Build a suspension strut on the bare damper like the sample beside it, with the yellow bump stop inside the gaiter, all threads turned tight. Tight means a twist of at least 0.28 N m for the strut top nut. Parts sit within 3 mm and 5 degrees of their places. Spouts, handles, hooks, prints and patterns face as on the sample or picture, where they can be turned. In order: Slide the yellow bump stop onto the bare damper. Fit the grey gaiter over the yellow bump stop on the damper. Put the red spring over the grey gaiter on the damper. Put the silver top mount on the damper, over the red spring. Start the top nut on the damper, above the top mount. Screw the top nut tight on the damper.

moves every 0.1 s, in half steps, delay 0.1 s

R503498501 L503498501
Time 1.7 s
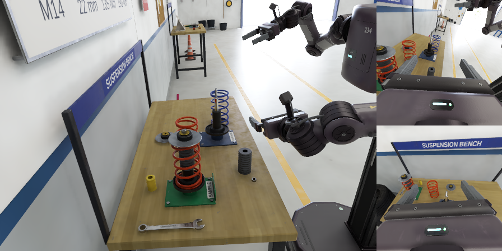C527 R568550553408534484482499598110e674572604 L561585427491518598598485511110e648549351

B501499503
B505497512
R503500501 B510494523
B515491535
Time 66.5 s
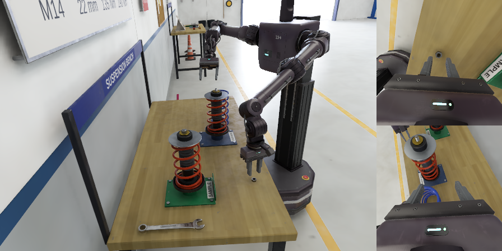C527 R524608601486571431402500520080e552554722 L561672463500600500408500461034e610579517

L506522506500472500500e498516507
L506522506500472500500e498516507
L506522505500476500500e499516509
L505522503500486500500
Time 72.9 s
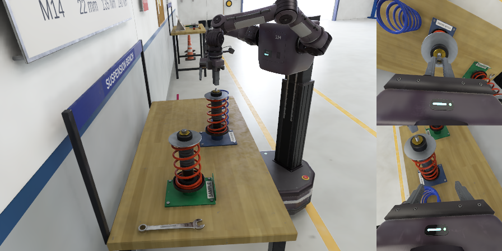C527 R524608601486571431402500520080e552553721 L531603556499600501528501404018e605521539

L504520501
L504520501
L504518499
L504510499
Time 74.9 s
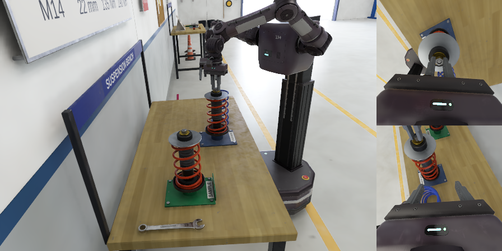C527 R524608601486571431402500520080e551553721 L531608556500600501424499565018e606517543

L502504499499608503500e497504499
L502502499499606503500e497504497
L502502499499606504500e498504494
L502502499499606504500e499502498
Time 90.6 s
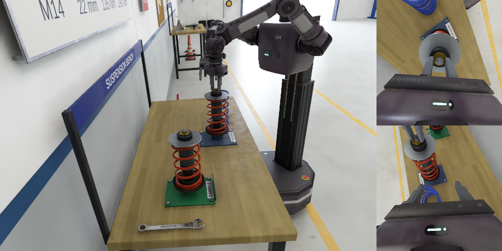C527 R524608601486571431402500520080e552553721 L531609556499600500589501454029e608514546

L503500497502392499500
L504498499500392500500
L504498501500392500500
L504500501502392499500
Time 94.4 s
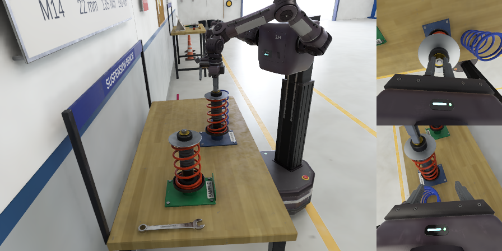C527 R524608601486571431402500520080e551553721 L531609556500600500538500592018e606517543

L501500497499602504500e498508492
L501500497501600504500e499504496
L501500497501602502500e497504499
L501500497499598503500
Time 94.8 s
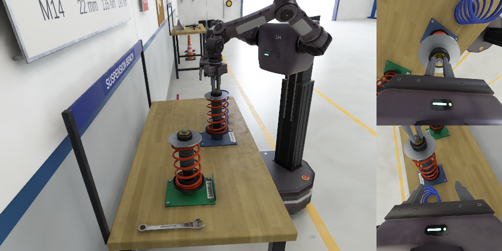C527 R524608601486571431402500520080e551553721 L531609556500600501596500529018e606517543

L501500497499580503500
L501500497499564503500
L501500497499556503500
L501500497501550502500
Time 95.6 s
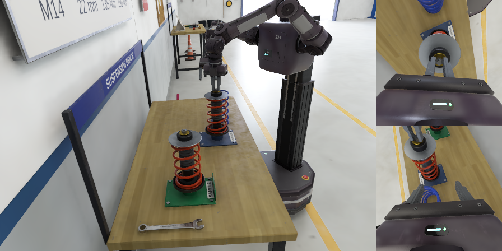C527 R524608601486571431402500520080e551553721 L531609556500600501589501455018e607514547

L502496499501500502538
L504480499
L508460500501500502540e511490501
L524436503501500502540e525476499
L544436505500500500540
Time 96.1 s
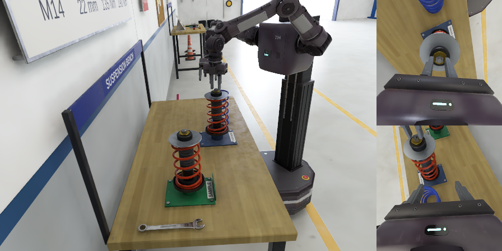C527 R523608601486571431402500520080e552553721 L531605556499600501590501456035e609512546

L554436504
L556442505500500500516
L547452504
L537464503
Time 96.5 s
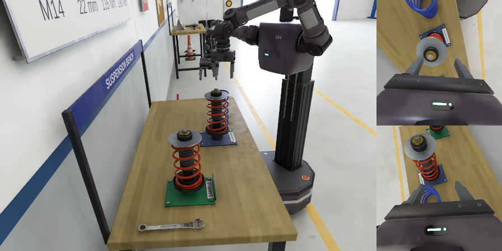C527 R524608601486571431402500520080e552553721 L543590557498600501589502455080e623502544

L520480502
L506494500
hold
hold
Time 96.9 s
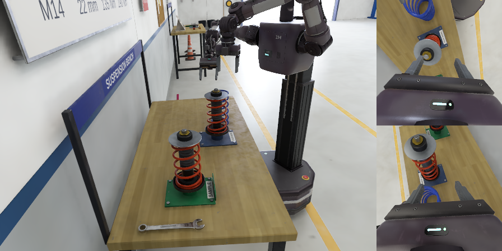C527 R524608601486571431402500520080e552553721 L546586558499600501589501455080e625501544

hold
hold
hold
hold
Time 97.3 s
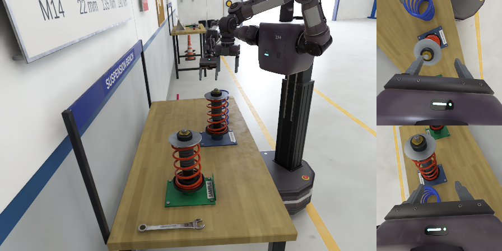C527 R524608601486571431402500520080e552553721 L546586557499600501589501455080e625501544

hold
hold
hold
hold
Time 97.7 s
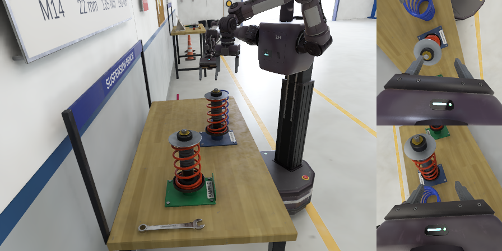C527 R524608601486571431402500520080e552553721 L546586557499600501590501455080e625501544

hold
hold
hold
hold
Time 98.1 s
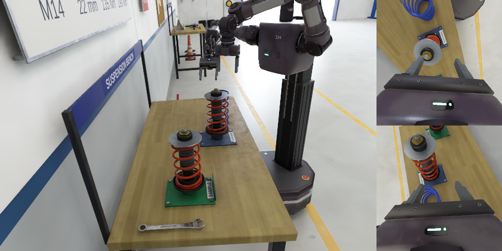C527 R524608601486571431402500520080e552553721 L546586557499600501589501455080e625501544

done
